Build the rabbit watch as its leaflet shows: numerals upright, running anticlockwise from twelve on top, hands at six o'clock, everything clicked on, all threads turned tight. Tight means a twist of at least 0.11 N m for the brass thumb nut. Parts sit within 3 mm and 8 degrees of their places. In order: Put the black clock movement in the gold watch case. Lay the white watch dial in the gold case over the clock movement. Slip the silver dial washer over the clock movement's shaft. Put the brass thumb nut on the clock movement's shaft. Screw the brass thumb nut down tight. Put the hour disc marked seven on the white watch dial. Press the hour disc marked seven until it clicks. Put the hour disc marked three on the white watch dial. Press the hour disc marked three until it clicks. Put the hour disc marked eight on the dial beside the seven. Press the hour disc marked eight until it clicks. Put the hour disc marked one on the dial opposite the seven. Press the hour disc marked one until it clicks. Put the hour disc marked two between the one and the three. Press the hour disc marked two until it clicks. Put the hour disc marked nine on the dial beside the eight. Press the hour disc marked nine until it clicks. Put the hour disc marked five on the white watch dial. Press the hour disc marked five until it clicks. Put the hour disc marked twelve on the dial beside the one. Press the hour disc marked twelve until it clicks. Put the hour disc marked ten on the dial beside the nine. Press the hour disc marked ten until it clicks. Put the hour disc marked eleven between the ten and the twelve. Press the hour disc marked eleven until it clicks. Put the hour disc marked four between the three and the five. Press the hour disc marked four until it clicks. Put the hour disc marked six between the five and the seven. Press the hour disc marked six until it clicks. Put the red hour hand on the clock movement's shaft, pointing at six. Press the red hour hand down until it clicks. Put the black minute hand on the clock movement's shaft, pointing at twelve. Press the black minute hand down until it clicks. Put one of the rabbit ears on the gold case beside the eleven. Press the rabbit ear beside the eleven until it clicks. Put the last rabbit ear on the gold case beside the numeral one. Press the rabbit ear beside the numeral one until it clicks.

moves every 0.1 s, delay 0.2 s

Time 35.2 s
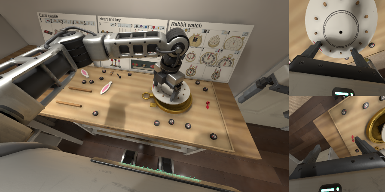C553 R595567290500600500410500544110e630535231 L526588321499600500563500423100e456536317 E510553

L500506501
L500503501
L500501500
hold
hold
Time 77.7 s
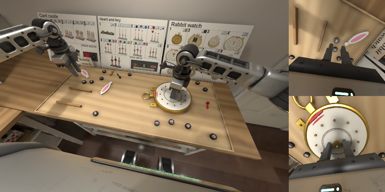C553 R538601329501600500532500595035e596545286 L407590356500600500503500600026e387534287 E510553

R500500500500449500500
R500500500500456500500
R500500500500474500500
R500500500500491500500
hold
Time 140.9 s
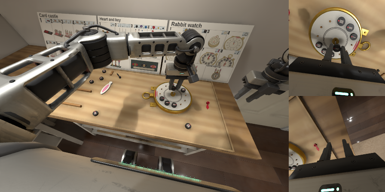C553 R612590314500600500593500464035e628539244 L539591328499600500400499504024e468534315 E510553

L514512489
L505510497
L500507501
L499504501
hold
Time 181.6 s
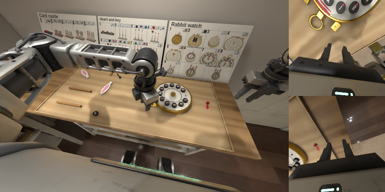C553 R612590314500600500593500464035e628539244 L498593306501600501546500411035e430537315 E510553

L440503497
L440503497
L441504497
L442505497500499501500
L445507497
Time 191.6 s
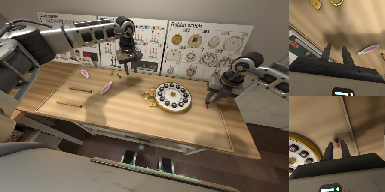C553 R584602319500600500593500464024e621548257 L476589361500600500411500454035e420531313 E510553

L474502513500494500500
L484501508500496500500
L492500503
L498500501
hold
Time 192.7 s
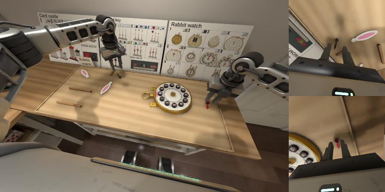C553 R584602319500600500593500464024e621548257 L461590368500600500417500445035e416532311 E510553

R500512500
R499508500
hold
R500500500
hold
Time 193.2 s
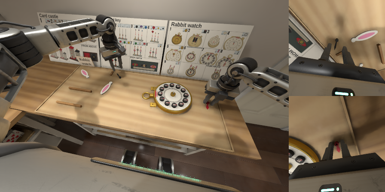C553 R584607320500600500593500463024e620549257 L461590368500600500417500445035e416532311 E510553

R500500500500500500476
hold
hold
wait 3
R500495500
R499488500500498500500
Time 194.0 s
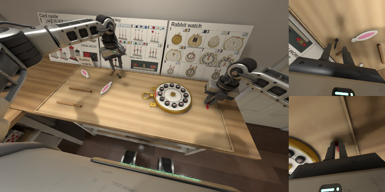C553 R584607319500600500593500463013e620549257 L461590368500600500417500445035e416532311 E510553

R492477502500490500500
R482468504500479500500
R471470506500466500500
R463477508499457500500
R459484509499453500500e482492530
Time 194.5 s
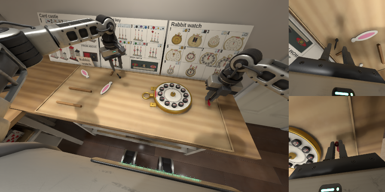C553 R580598320500600500598500479013e620547260 L461590368500600500417500445035e416532311 E510553

R459488509500452500500
R459491508500452501500
R459495508500452501500
R460498508500452500500
R462500508501454500500
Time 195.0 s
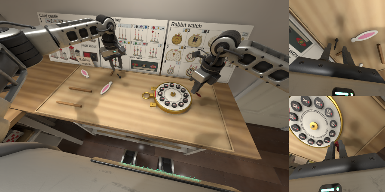C553 R556588325500600500572500569013e607543278 L461590368500600500417500445035e416532311 E510553

R468503507501461501500
R475507505500470501500
R486510503500484500500
R496510501500495500500
R500507500
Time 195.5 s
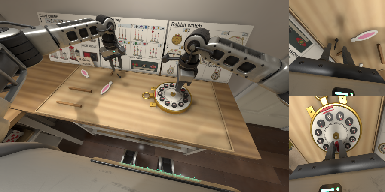C553 R539590328500600500512500599013e597543286 L461590368500600500417500445035e416532311 E510553

R500503500
R500501500
hold
hold
hold
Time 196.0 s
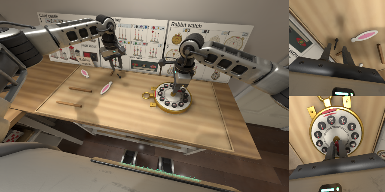C553 R538593329500600500508500600013e596544286 L461590368500600500417500445035e416532311 E510553

hold
R500502499
R499504499500501499500
R499507499
R500508500
R501509500
R501509500
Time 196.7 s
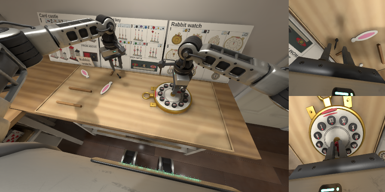C553 R538595328501600500508500600013e596545286 L461590368500600500417500445035e416532311 E510553

R500506500
hold
hold
R500502500500500500511
R500501500
hold
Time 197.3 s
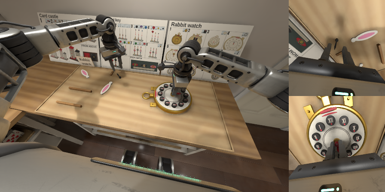C553 R538597328501600500508500600015e596546286 L461590368500600500417500445035e416532311 E510553

hold
R500499500
R500498500
R500495500
R500491500
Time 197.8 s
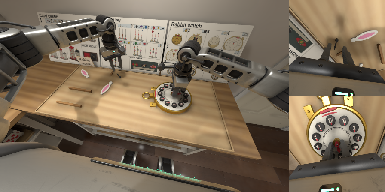C553 R538597328501600500508500600024e596546286 L461590368500600500417500445035e416532311 E510553

R500492500
R500496500
hold
hold
hold
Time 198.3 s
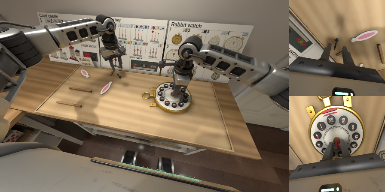C553 R538594328501600500509500600024e596545286 L461590368500600500417500445035e416532311 E510553

R500500499500500501484
R500501499
hold
R500502500
R500505500
R500506500
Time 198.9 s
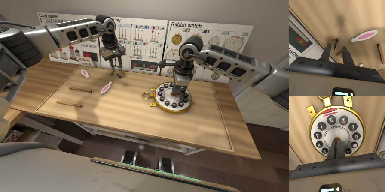C553 R538595328500600500508500600006e596545286 L461590368500600500417500445035e416532311 E510553

R500504500
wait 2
R500506500
R500507500
R500510499
R500512499
R500512499
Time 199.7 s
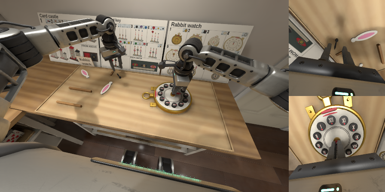C553 R538596329500600500508500600006e596546286 L461590368500600500417500445035e416532311 E510553

R500511499
R500507499
R500503499
R500502499
hold
hold
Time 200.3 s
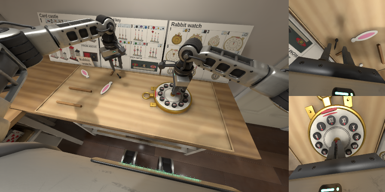C553 R538596328500600500509500600006e596546286 L461590368500600500417500445035e416532311 E510553

hold
R500496499 L500506500500500500489
R502490497 L500513500
R510485489 L500519500
R520485477 L500522500
R530489466 L500519500
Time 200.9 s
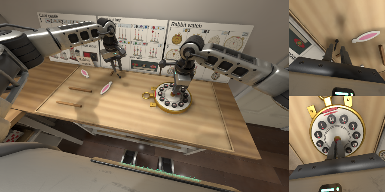C553 R540592326500600500508500600006e599544284 L461595368500600500417500445024e416534311 E510553

R536495459 L500513500
R538498457 L500507500
R538500457
R538502457 L500501500
R536503458
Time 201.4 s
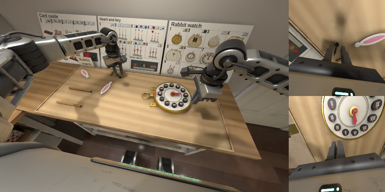C553 R557589307500600501509499600006e615542269 L461601368500600500417500445024e417537311 E510553

R531503463
R526502470
R518502479
R511502487
R506501494
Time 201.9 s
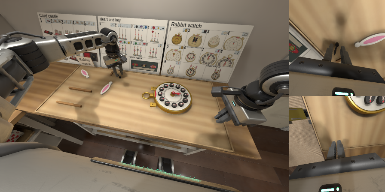C553 R574590288500600500509500600006e628538242 L461601368500600500417500445024e417537311 E510553

hold
hold
hold
L500505499
L500509499
L499512500
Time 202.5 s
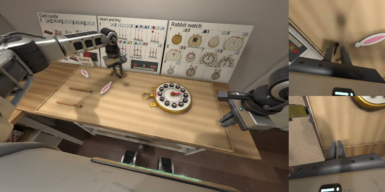C553 R576590285500600500508500600006e630536237 L461602368500600500417500445024e417537311 E510553

L500512500
L500508500
hold
hold
hold
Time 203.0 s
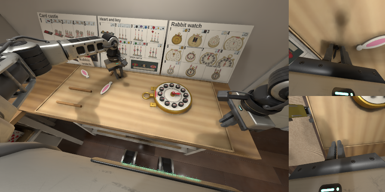C553 R576590285500600500509500600006e630536237 L461607367500600500417500445024e417539311 E510553

L500500500500500500476
hold
hold
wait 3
L500495500
L502489499
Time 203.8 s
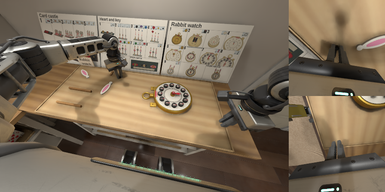C553 R576590285500600500508500600006e630536237 L460607368500600500417500445013e417539311 E510553

L510480495500497500500
L519473490500493500500
L532473483500489500500
L543478477500485500500
L549484474499484500500
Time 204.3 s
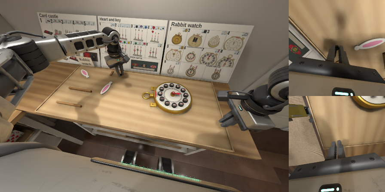C553 R576590285500600500508500600006e630536237 L467597364500600500421500439013e418535312 E510553

L550487474499483500500
L550490474500483500500
L551492474500483500500
L551494473500483500500
L551496473500482500500
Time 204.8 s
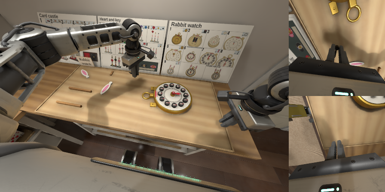C553 R576590285500600500508500600006e630536237 L494589350500600500444500417013e432533316 E510553

L551497474500482500500
L550498474500483499500
L549500474500483499500
L547503475500484500500
L540506479500487500500
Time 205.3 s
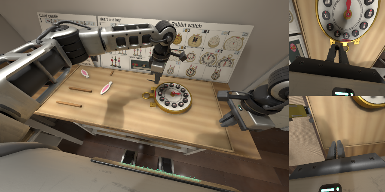C553 R576590285500600500508500600006e630536237 L519587337500600500470500404013e450533318 E510553

L529508485500490499500
L515510492500494499500
L505510497
L501507500
hold
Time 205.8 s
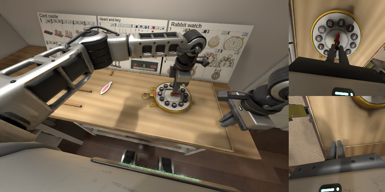C553 R576590285500600500508500600006e630536237 L538591328500600500492500400013e467535315 E510553

L499501501
hold
hold
hold
hold
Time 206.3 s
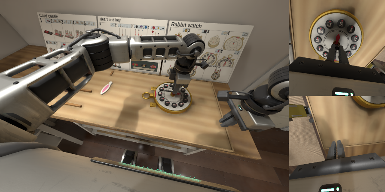C553 R576590285500600500508500600006e630536237 L538593328500600500492500400013e467536315 E510553

L500501501
L500503502500499500500
L500506501
L500507500
hold
L500502500
R500500500
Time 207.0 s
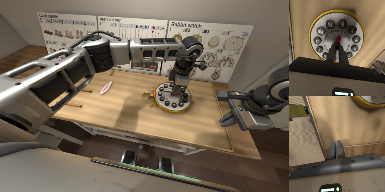C553 R576590285500600500509500600006e630536237 L538595328500600500493500400013e467537315 E510553

hold
L499502500500500500511
hold
L500501500
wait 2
L500498500
L500497500
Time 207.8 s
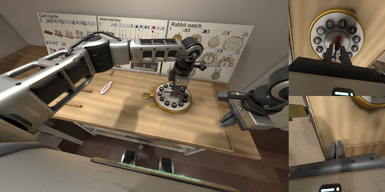C553 R576590285500600500508500600006e630536237 L538595328500600500493500400024e467537315 E510553

L500492500
L500488500
L500492500
L500497500
hold
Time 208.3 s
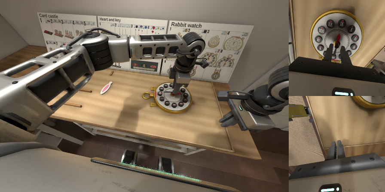C553 R576590285500600500509500600006e630536237 L538591328500600500493500400024e467535315 E510553

hold
L500500500500500500476
L500501500
L500502500
L500503500
L500504500
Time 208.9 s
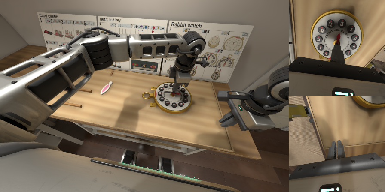C553 R576590285500600500509500600006e630536237 L538591328500600500493500400000e467535315 E510553

L501505500
L501504500
L500503500
hold
hold
L500505500
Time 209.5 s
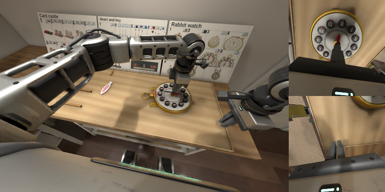C553 R576590285500600500508500600006e630536237 L538593328500600500493500400000e467535315 E510553

L500507500
L500510500
L500512500
L500512500
L500511500
L500507500
L500502500
hold
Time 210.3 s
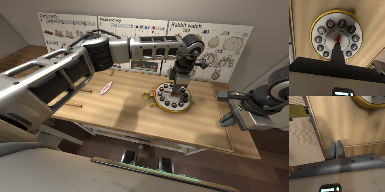C553 R576590285500600500508500600006e630536237 L538593329500600500493500400000e467536315 E510553

hold
hold
hold
L500497500500500500526
L497492501500499500500
L483488506500493500500
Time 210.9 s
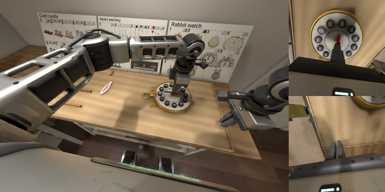C553 R576590285500600500508500600006e630536237 L538593328500600500493500400000e467536315 E510553

L467489510500487500500
L453492514500481500500
L445495516500478500500
L442498517500477500500
L443500517499477500500
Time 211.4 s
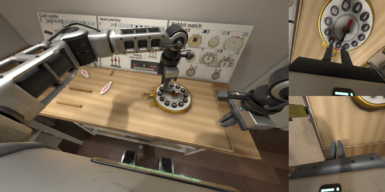C553 R576590285500600500508500600006e630536237 L521588333500600500516500401026e454533317 E510553

L443501516499477500500
L442502516500477501500
L442503517500477501500
L443505517499477500500e460499485
L443506516499477500500e462497483
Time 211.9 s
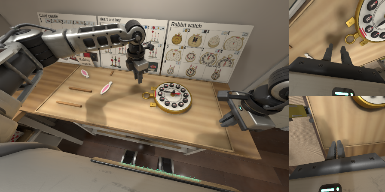C553 R576590285500600500509500600006e630536237 L489588342500600500557500418026e425533315 E510553

L443508517500477501500
L445511516500478501500
L449514515500480500500
L460518512500484500500
L473521508500489501500
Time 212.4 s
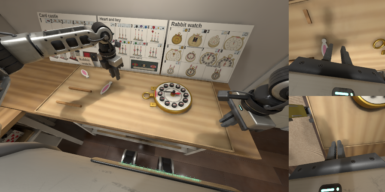C553 R576590285500600500509500600006e630536237 L456593352500600500588499453026e402534303 E510553

L486519504501495501500
L496514501
L500507500500500500500
hold
hold
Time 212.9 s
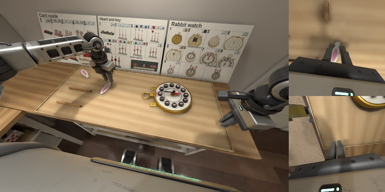C553 R576590285500600500509500600006e630536237 L448601354500600500592500462026e400537301 E510553

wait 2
L501504500
L501509500
L501512499
L500512500
L500508500
